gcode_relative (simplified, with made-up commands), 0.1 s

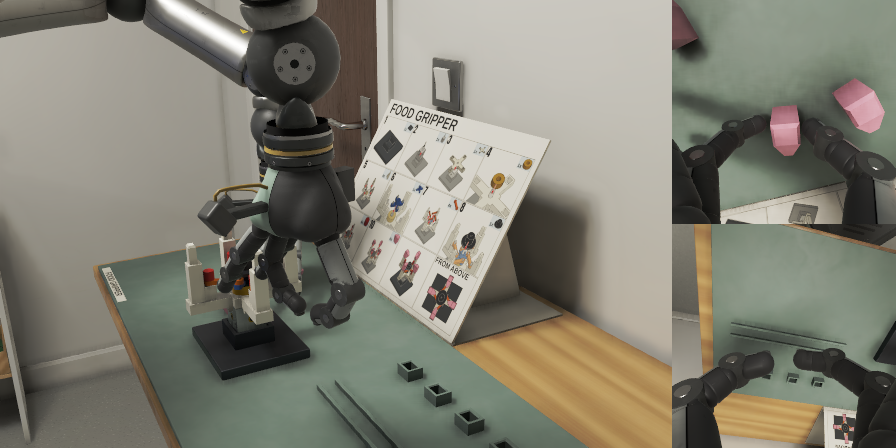R 402 -290 183, 1 0 -100, -28 96 0, 14, tips 0 -17 129, 23 102 129, 0 15 131, -23 102 129. L 549 167 37, -1 0 -100, 43 91 0, 30, tips 0 25 145, 23 -102 130, 0 -23 146, -23 -98 134. Base. Camera 172 -856 479, 40 86 -32, 90 -43 -4

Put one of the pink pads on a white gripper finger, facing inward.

T1 G91 G1 X0.0 Y0.0 Z0.0 A0.0 B0.0 C0.0 S14.5
T2 G91 G1 X0.0 Y0.0 Z0.0 A0.0 B0.0 C0.0 S21.9
T2 M100 (index) 0.0 1.3 0.3
T2 M100 (middle) 0.0 1.7 -1.0
